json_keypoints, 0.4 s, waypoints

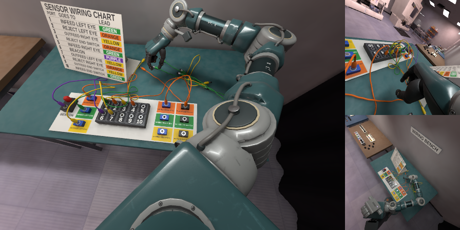R 479 -304 119, 2 15 -99, 34 93 15, 12, tips 15 28 125, 15 66 125, 6 43 74, -10 40 66, -21 39 60. Base. Head -44 64. Camera 97 -48 520, 31 -30 -90, -70 -72 0
{"arm": {"points": [476.1, -322.9, 237.1, 473.6, -319.0, 116.1, 484.5, -289.6, 121.0], "thumb": [15.2, 27.9, 124.7], "index": [15.3, 65.8, 125.3], "middle": [6.4, 43.4, 73.9], "ring": [-9.7, 39.9, 66.5], "little": [-20.9, 38.6, 59.9]}, "base": [0.0, 0.0, 0.000], "head": [-0.770, 1.115]}

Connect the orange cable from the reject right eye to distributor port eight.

{"arm": {"points": [507.6, -351.0, 241.6, 551.8, -350.0, 128.9, 554.6, -318.6, 134.9], "thumb": [15.4, 27.6, 124.6], "index": [15.1, 65.5, 125.3], "middle": [6.3, 43.5, 74.1], "ring": [-9.7, 40.0, 66.4], "little": [-20.7, 38.6, 59.9]}, "base": [0.0, 0.1, 0.000], "head": [-0.769, 1.114]}
